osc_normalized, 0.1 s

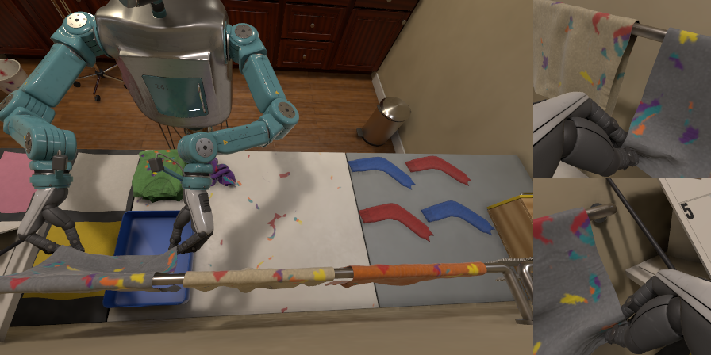R 714 -99 369, 59 57 -57, 70 -72 0, 0, tips 16 39 125, 22 51 126, 4 43 123. L 714 106 365, 59 -57 -57, -69 -72 0, 0, tips 16 -40 125, 21 -51 126, 4 -43 124. Base. Camera 809 250 905, -45 9 -89, 3 100 9

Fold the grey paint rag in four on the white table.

[-0.067, 0.000, 0.032, 0.000, 0.000, 0.000, 1.00, 0.000, 0.000, 0.000, 0.000, 0.000, 0.000, 0.000, 0.000, 0.000, -0.068, -0.005, 0.034, 0.000, -0.003, -0.014, 1.00, 0.000, 0.000, 0.000, 0.000, 0.000, 0.000, 0.000, 0.000, 0.000, 0.000, 0.000, 0.000]
